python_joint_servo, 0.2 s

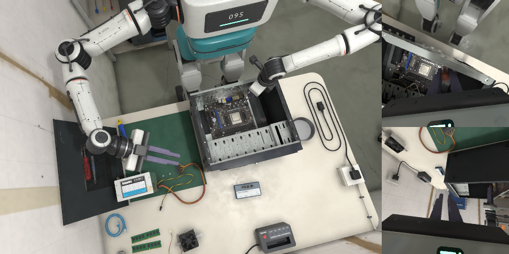R joints 80 77 -80 87 141 -61 -70, 531 -305 1020, 36 77 -53, -91 42 0, 16. L joints 108 27 -122 125 -86 61 -56, 309 99 848, -6 0 -100, -53 85 3, 20. Torso joints 346. Base. Camera 609 -260 1802, -22 5 -97, 25 97 -1
right.servo_j([1.394, 1.337, -1.400, 1.521, 2.452, -1.056, -1.216])
right.gripper.move(0.016)
left.servo_j([1.883, 0.467, -2.126, 2.188, -1.499, 1.072, -0.969])
left.gripper.move(0.020)
torso.move(0.346)
base.move(0.000, 0.000, 0.000)

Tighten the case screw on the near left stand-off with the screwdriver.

right.servo_j([1.394, 1.339, -1.400, 1.523, 2.453, -1.056, -1.216])
left.servo_j([1.894, 0.464, -2.116, 2.189, -1.485, 1.085, -0.933])
left.gripper.move(0.000)
